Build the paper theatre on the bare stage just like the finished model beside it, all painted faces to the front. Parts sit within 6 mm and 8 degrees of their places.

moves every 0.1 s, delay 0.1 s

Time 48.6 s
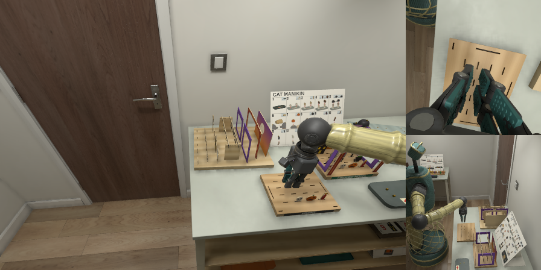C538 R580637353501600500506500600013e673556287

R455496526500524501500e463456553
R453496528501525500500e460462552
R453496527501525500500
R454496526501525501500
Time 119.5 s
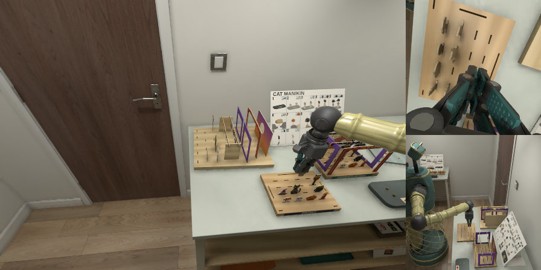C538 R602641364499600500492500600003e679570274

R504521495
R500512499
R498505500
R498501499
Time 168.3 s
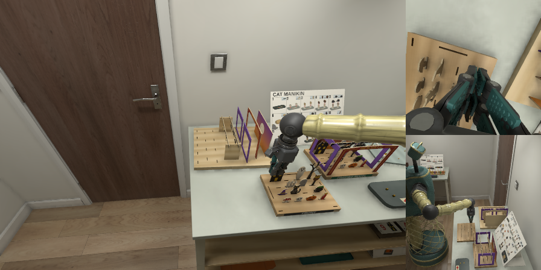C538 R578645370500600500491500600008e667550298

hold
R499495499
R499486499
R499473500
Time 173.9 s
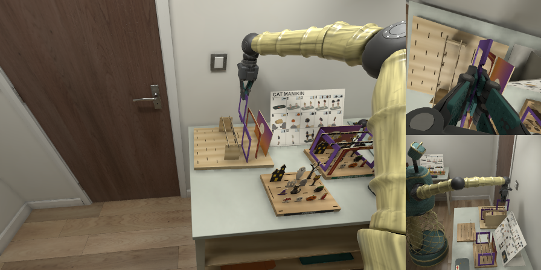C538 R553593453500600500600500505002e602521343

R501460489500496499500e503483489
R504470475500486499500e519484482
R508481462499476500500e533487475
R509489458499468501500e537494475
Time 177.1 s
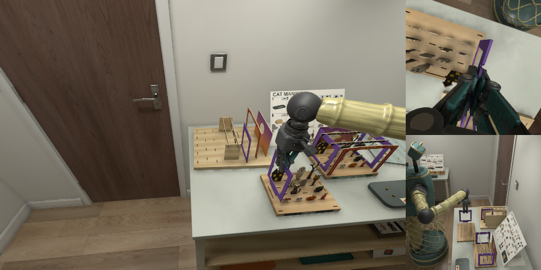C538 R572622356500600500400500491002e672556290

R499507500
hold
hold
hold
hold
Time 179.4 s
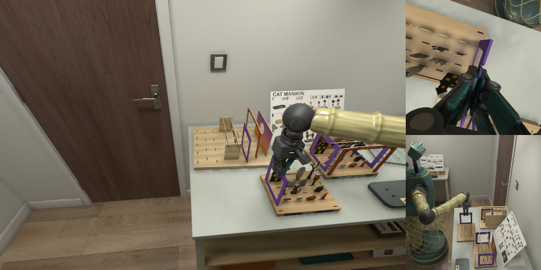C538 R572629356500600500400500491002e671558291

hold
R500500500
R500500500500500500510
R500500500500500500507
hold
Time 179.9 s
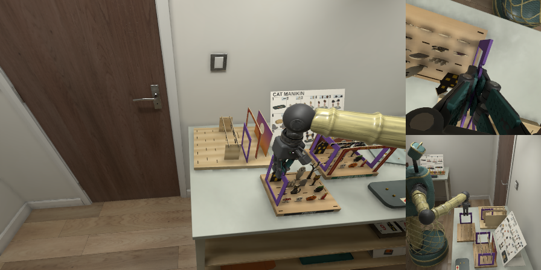C538 R572629356500600501400500491012e672558291

R499500500
R499498500
R499491500
R499481500
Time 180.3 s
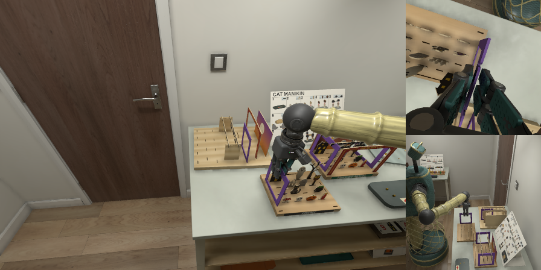C538 R572628356500600500400500491013e671558291

R499467500
R499458501499502500500
R497460509500508500500
R494468518500516500500e490483512
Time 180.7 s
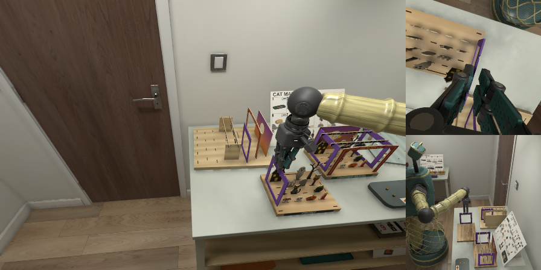C538 R571612358500600501400500496013e671553291

R492482523499526500500e488484517
R492491523500534500500e487485517
R493497521500537499500e488486516
R493499520500538499500
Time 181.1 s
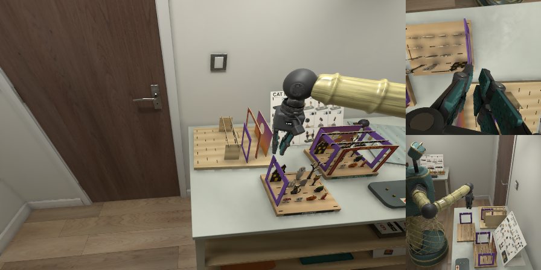C538 R568607368500600500409500541013e665546298

R493500521501538500500
R493500521501538500500
R494499520501538500500e488490513
R493499520501538500511e488491513
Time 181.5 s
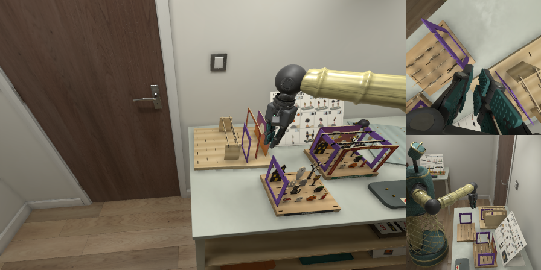C538 R566607377500600500446500584013e660541304

R493500520500538500500e487489513
R493499521500538500500e486489514
R493499521501538500500
R493500520501538500500
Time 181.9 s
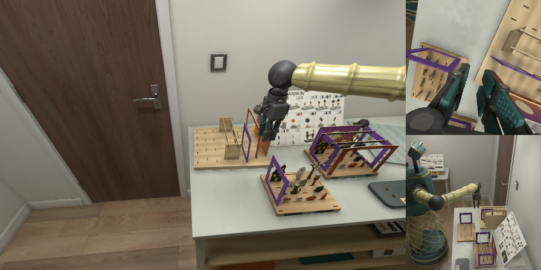C538 R563607386500600500499500600024e654536309

R493500520501538499500e486489512
R493499520500538499500e486491513
R493500520500538500500
R494500521501538500500
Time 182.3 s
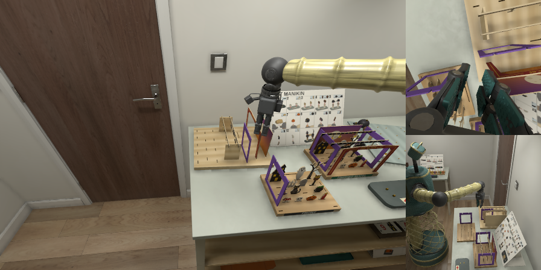C538 R560607395500600499554501584024e647531315

R494499520501538500500e484489511
R493499520501538500500e484491512
R493501520500537500500e484492512
R493503521500536500500e482491513
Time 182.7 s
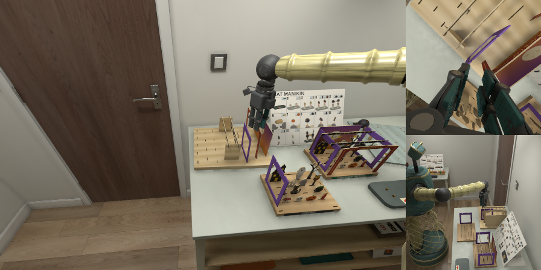C538 R558608404500600499591500542024e640527320

R492510524501532500500e480495516
R492517524501526499500e481499517
R495521516501515500500
R498520506
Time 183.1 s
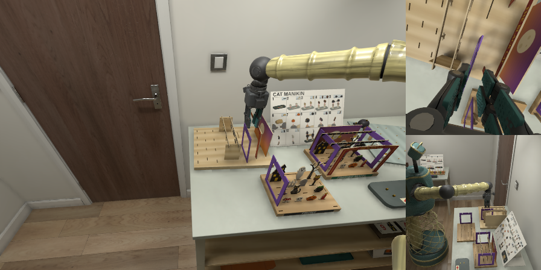C538 R555614413500600500600500506024e633526327

R500512500501501500500
hold
hold
hold
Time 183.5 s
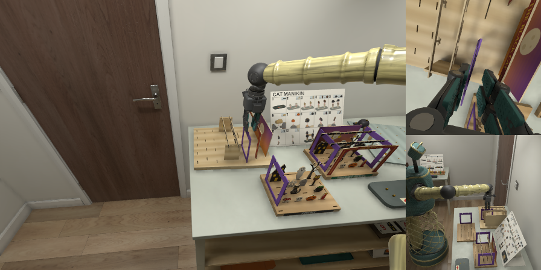C538 R555617413500600500600500505024e632526328

R499506500
R498514500
R498522500
R499524500500499500500e500511506
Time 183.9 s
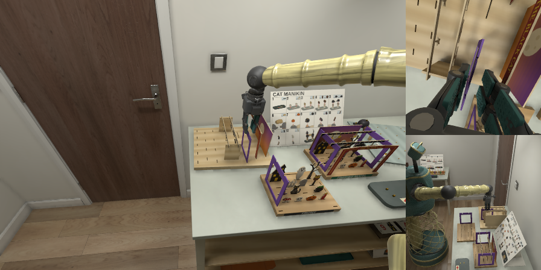C538 R555623413500600500600500505024e632528329

R499520499e501511505
R499514499
hold
R499501499500500500476
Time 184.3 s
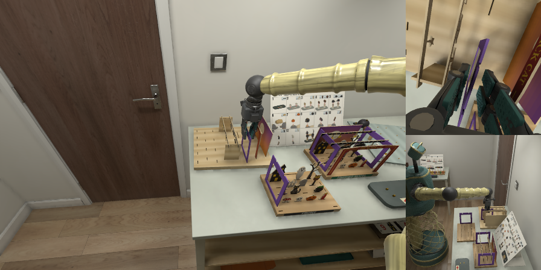C538 R554629413500600500600500506024e631531331

hold
R500500500
hold
hold
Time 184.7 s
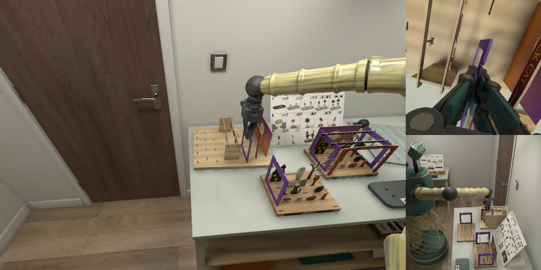C538 R554629413500600500600500505002e631531331

hold
R499498500
R499491500
R499482500
R499467499e503490492
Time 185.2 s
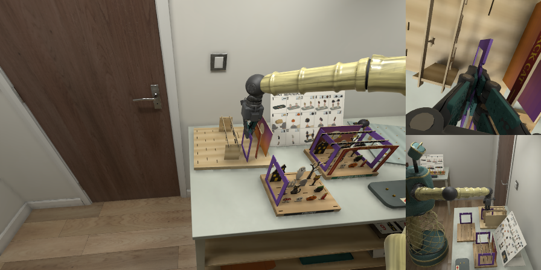C538 R554626413500600500600500506002e631529330

R499455499e503486490
R500448499e501483489
R500445500e499481489
R499444500e498481490
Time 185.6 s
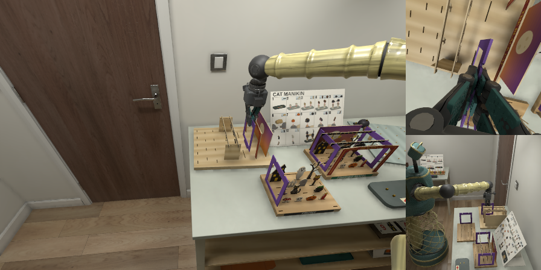C538 R554604413500600500600500505002e632522325

R499444499e497481491
R502450498e499484490
R507457495500497500500e503488488
R519469487500486500500e516498483
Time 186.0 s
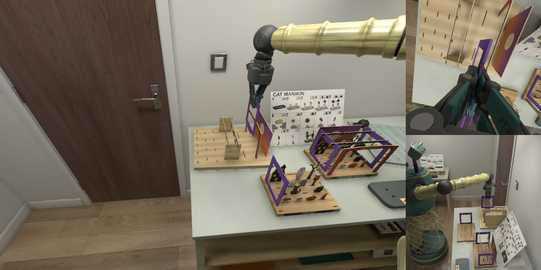C538 R556583412500600501600500507002e633516320

R530482479499475500500e528508478
R534492477499467500500e532515477
R531498479500463500500e530519480
R527501481500461499500e527520482
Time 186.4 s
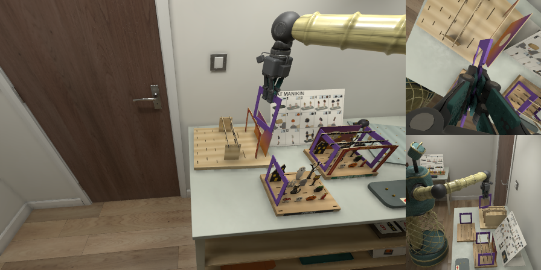C538 R569578403499600501587500550002e645521311

R526501481499461499500e525520482
R527500480499462499500e524520482
R528501481500462500500e524521480
R527502481500461500500e523522480
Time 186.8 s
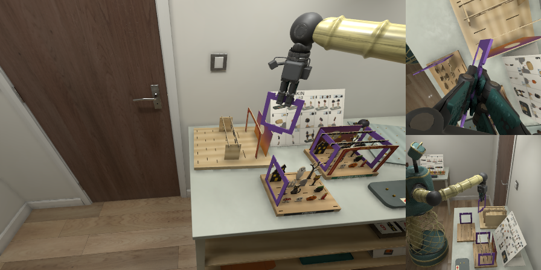C538 R581578395500600501545500589002e657530302

R527503480499461500500e521523481
R527504481499462499500e520523481
R527506481500462499500
R527506480500461500500
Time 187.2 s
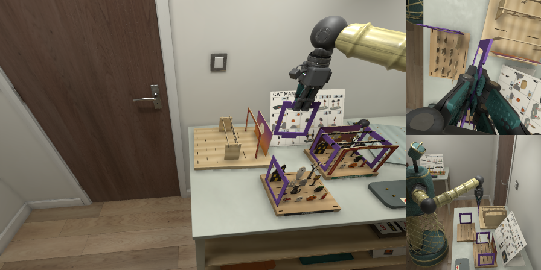C538 R593580387500600501489499599002e666541293

R527506480499461500500
R527506481499462500500
R527506481500461500500
R527505481500462499500
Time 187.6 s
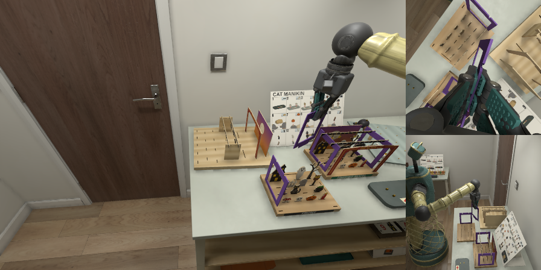C538 R605583378499600501437499577002e674552283

R527505481499461499500
R526506481499462499500
R527506480499462500500
R529506479500463500500
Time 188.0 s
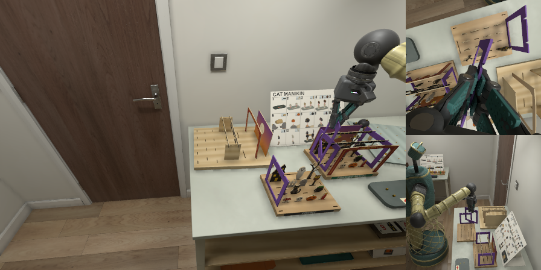C538 R617586370500600500405500531002e679564274

R530509479500465500500
R527518481500475499500
R521529485499485499500
R511541492
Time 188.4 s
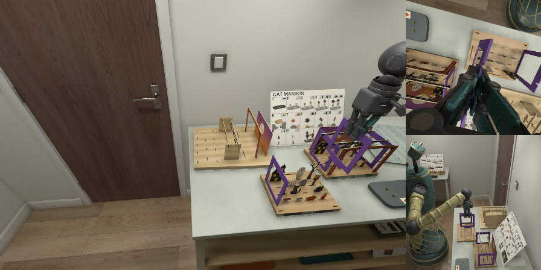C538 R629594362500600500400500493002e682579264

R503549498500498500500
R499552500
R498550500
R498538499
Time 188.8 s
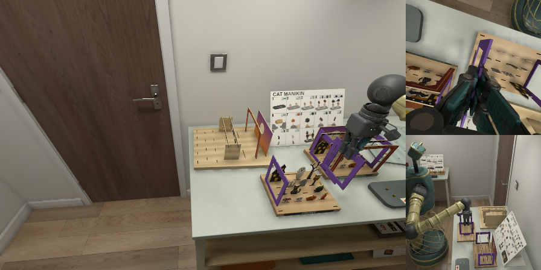C538 R629616362500600500400500491002e683587259

R499525500
R499514500
R499506499
hold
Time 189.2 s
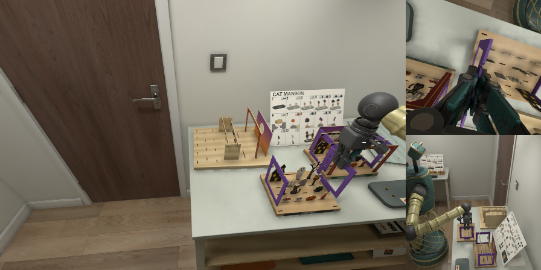C538 R629624362500600500400500491002e683589257

hold
hold
R499500500
R499502500
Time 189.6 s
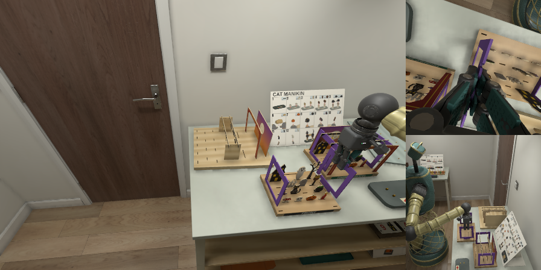C538 R630624362500600500400500491002e683589257

R500504499
R500505499
R499505500
R499505500
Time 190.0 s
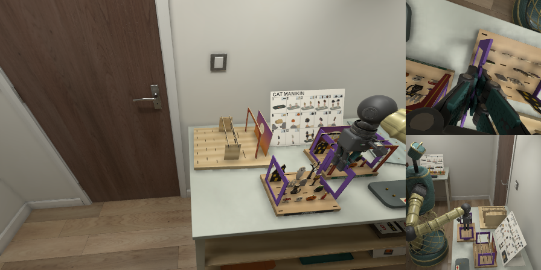C538 R630626361500600500400500491002e683590256

R499505500
R499505499
R499505499
R499505500
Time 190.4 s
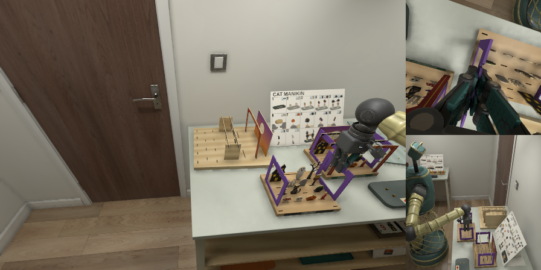C538 R630629361500600500400500491002e683590256

R499504500
hold
hold
R500499500
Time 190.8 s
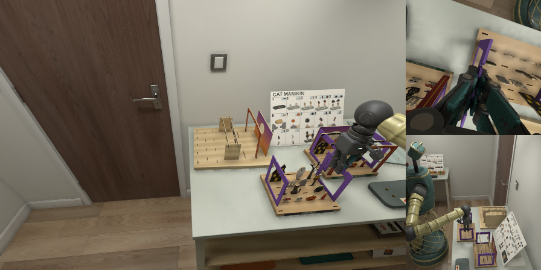C538 R630629361500600501400500491002e683591256

hold
hold
hold
R499500500500500500510
R499500500500500500507
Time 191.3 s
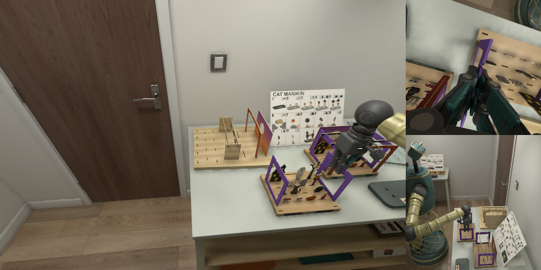C538 R630629361500600500400500491002e683591256

hold
hold
hold
R499493500
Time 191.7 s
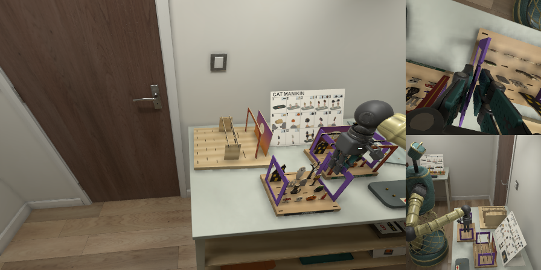C538 R630630361500600500400500491013e683591256

R499485500
R499473499
R499462499
R496458505500503499500
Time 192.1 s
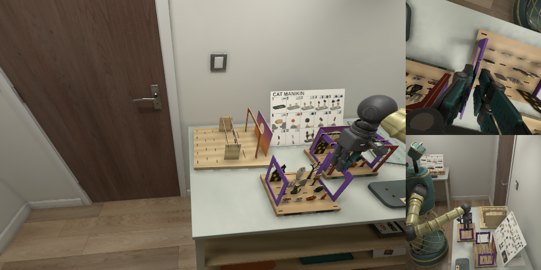C538 R630621361499600501400499491013e683589257

R490463513499507499500
R484476522499516500500
R479487528500527500500
R479495529500534500500
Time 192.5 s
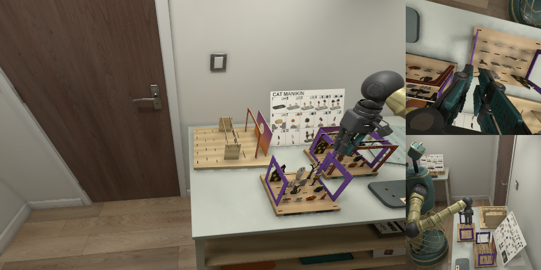C538 R625608368500600500400500509013e681575268

R480498527500536500500
R481500526501536500500
R482500526501537500500
R482501525501537500500
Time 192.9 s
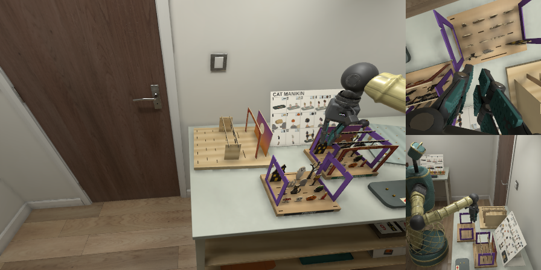C538 R617607380500600500419500558013e677561280

R482500525501537500500
R482500525501536500500
R482500526501536500511
R482500526501536500500e484482525
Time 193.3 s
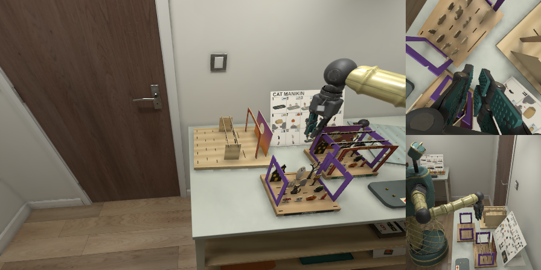C538 R609608391500600500461500592013e670550290

R481499525500537500500
R481500525500537500500
R481499525501537500500
R482500525501536500500e481485523
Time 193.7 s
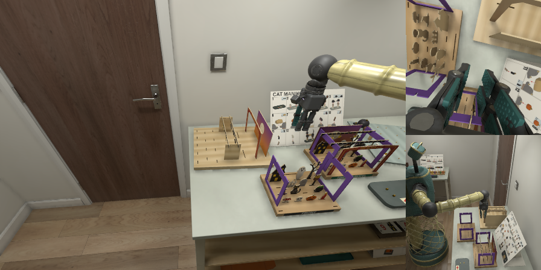C538 R601608402500600499515501599024e662542301

R482499525501536500500e480487524
R482500526501537500500e478486524
R482500525501537500500e477485523
R481499524501536500500e477487523
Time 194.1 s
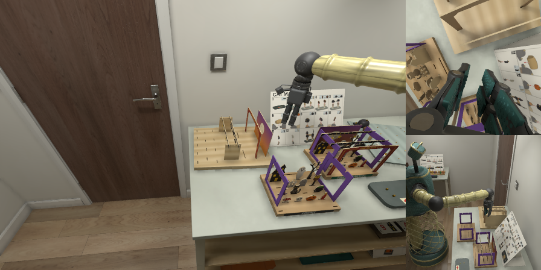C538 R594608414500600500565500576024e652535312

R481499525500536500500e476489523
R481500526500535500500e474489523
R481501527501534499500e473490523
R481507527501529499500
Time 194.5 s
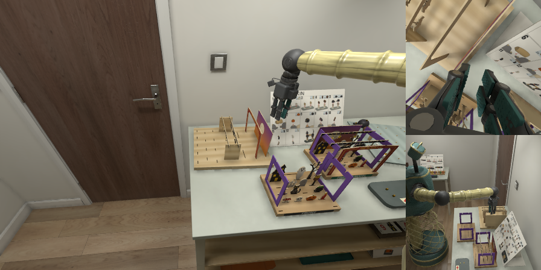C538 R586608425500600499594500533024e641531322

R481517526501522500500
R486524519501514500500
R494523509
R499513501
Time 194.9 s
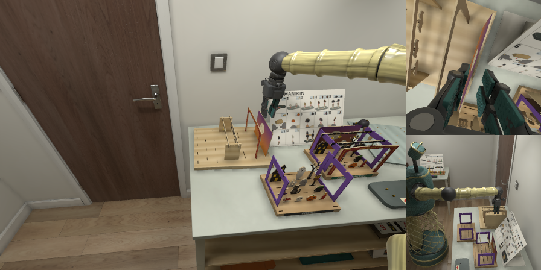C538 R580616434500600500600500504024e632531330

R500504498
hold
hold
R501506499e503506501
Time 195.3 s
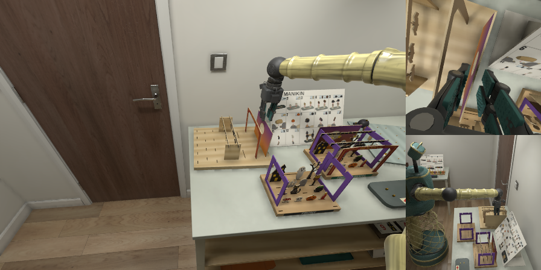C538 R580618434500600500600500505024e632532330

R501513498
R501521499
R499523500
R499520499
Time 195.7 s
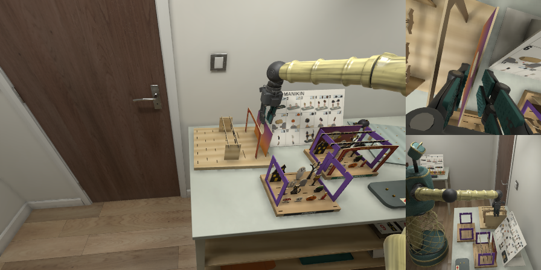C538 R580625434500600500600500505024e633535332

R499512499
R500505499
R499501500500500500476
hold
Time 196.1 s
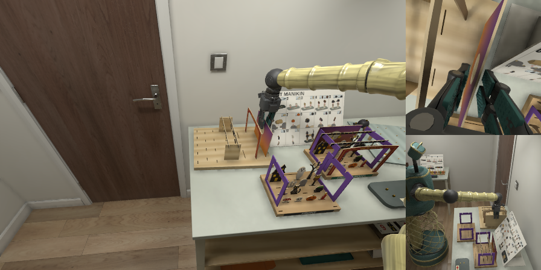C538 R580629434500600500600500505024e633536332

hold
hold
R500498499
R500492499
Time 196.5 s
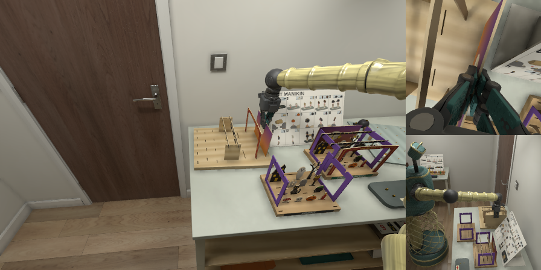C538 R580629434500600500600500505003e633536332

R500484499e502497497
R499471499e503493494
R500461497e502488492
R500452496500499500500e502483490
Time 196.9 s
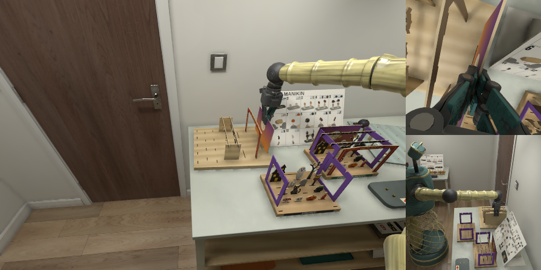C538 R580618434500600500600500505003e634533330

R501448494e502482489
R501446494499498500500e501481489
R501448493499497500500e501483489
R502450490500494500500e503484487
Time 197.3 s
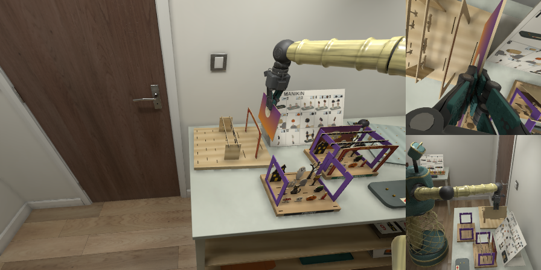C538 R581596431500600500600500508003e635525325

R505455484500490500500e508487484
R509464474500479500500e517494479
R512474466499469500500e525502475
R514485463499465499500e529509474
